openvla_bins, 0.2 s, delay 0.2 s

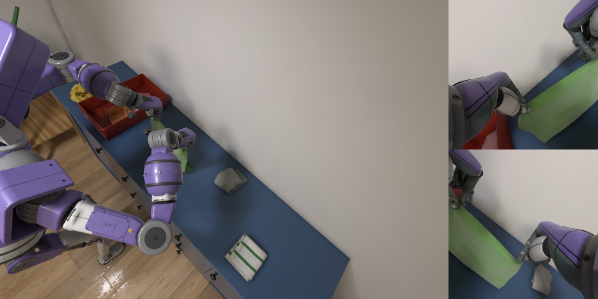R -169 -15 929, -11 48 87, 60 -66 44, 0, tips 6 50 123, 19 37 120, 6 47 63, -10 43 56. L -300 -139 980, -10 49 87, -80 48 -36, 0, tips 18 -41 125, 17 -51 126, 6 -45 63, -10 -43 56. Base. Camera 1000, 16 -53 -83

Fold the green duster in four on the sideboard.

123 135 130 126 127 127 0 128 128 128 128 128 128 128 128 128 128 128 128 123 135 130 128 128 128 0 128 128 128 128 128 128 128 128 128 128 128 128 128 128 128
